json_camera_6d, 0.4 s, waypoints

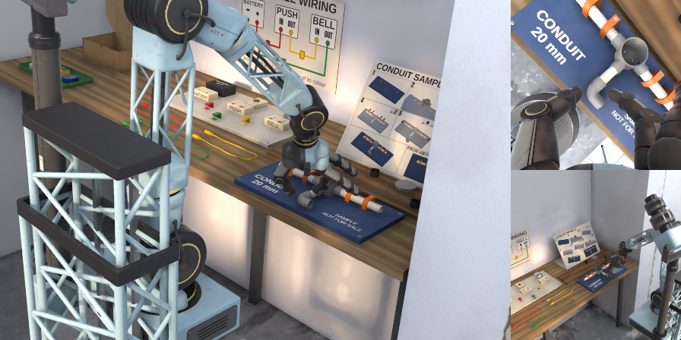R 123 44 1862, 4 65 76, 100 -5 -1, 41, tips 0 -34 176, 30 124 157, 0 30 178, -30 125 157. Base. Camera 896, 5 -90 -43
{"arm": {"position": [0.123, 0.044, 1.862], "rotation": [-0.034, -0.757, 0.652, 0.999, -0.052, -0.008], "gripper": 0.041, "thumb": [0.000, -0.034, 0.176], "index": [0.030, 0.124, 0.157], "middle": [0.000, 0.030, 0.178], "ring": [-0.030, 0.125, 0.157]}, "base": [0.000, 0.000, 0.000]}

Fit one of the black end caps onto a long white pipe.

{"arm": {"position": [0.124, 0.034, 1.858], "rotation": [-0.038, -0.757, 0.653, 0.998, -0.056, -0.006], "gripper": 0.040, "thumb": [0.000, -0.033, 0.176], "index": [0.030, 0.124, 0.157], "middle": [0.000, 0.030, 0.178], "ring": [-0.030, 0.124, 0.157]}, "base": [0.000, 0.000, 0.000]}
